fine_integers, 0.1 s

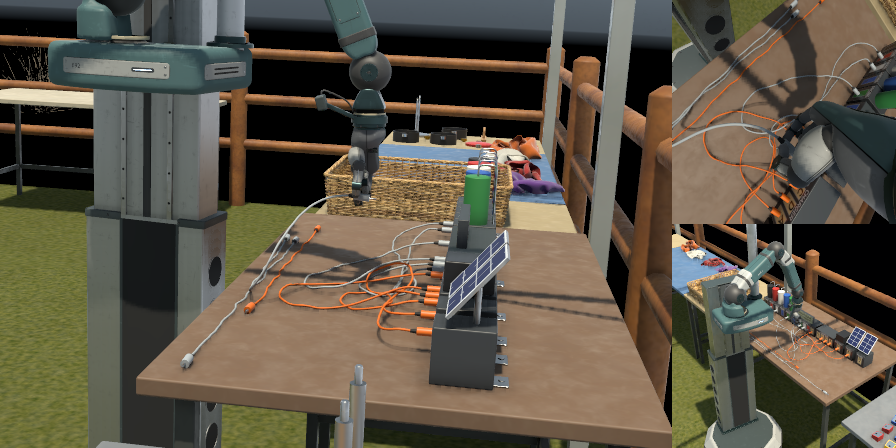R -4 456 172, 59 11 -80, -79 -9 -60, 0, tips 18 40 104, 19 61 107, 7 45 62. Base. Camera 1670 931 498, -94 -29 -21, -30 95 4
-430,45554,17205,-19435,17018,-5304,0,1806,4009,10406,1878,6065,10653,666,4498,6232,0,0,0

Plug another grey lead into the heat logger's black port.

-423,45539,17214,-19433,17018,-5303,0,2110,5901,9190,2227,4157,9485,666,4501,6222,-5719,-43,162
